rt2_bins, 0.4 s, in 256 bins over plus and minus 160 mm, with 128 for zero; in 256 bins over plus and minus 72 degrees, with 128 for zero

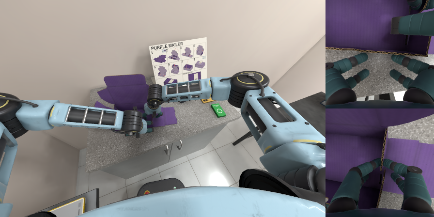R 497 -4 36, 25 14 -96, 7 -99 -13, 0, tips 19 -1 128, 19 12 126, -19 33 131, -19 -33 131. L 408 62 35, 34 1 -94, 2 -100 0, 40, tips 19 28 113, 19 -28 113, -19 -29 113, -19 28 113. Base. Camera 128 -12 562, 60 -10 -79, -16 -99 0

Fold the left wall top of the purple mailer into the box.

0 129 127 129 128 128 128 255 128 128 128 128 128 128 128 128 128 128 128 128 128 128 128 128 128 128 159 128 128 128 128 128 128 128 128 128 128 128 128 128 128 128
